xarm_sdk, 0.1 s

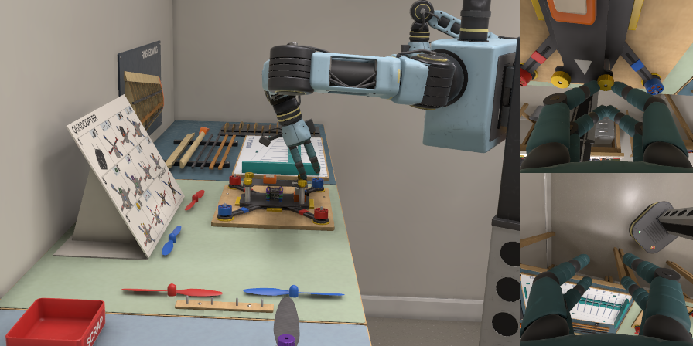R 325 -424 254, 0 0 -100, -70 71 0, 42, tips 19 -29 131, 19 29 131, -19 29 131, -19 -29 131. L 390 119 88, -31 -20 -93, 56 -83 -1, 13, tips 18 14 130, 19 -16 131, -19 -5 127, -19 5 127. Base. Camera -367 1554 509, 51 -82 -26, -84 -54 2
right.set_servo_cartesian([325.4, -424.0, 253.9, -179.9, 0.1, -135.4])
right.set_gripper_position(319)
right.move_thumb(18.6, -29.2, 130.6)
right.move_index(18.6, 29.0, 131.4)
right.move_middle(-18.6, 29.0, 131.4)
right.move_ring(-18.6, -29.0, 131.4)
left.set_servo_cartesian([389.7, 119.1, 88.4, -179.6, 21.7, 34.3])
left.set_gripper_position(101)
left.move_thumb(18.1, 13.7, 129.7)
left.move_index(18.6, -15.8, 130.6)
left.move_middle(-18.6, -4.5, 126.9)
left.move_ring(-18.6, 4.8, 126.7)
base.move(0.0, 0.0, 0.0)

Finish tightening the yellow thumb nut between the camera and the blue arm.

right.set_servo_cartesian([325.6, -423.7, 254.0, -179.9, 0.1, -135.4])
right.move_thumb(18.6, -29.9, 131.2)
right.move_index(18.6, 29.3, 131.4)
right.move_middle(-18.6, 29.3, 131.4)
right.move_ring(-18.6, -29.3, 131.4)
left.set_servo_cartesian([391.1, 120.8, 89.1, -179.9, 21.3, 30.5])
left.set_gripper_position(0)
left.move_thumb(18.1, -15.3, 112.7)
left.move_index(19.6, 28.2, 97.6)
left.move_middle(-18.6, 26.5, 101.4)
left.move_ring(-18.6, -25.7, 102.2)
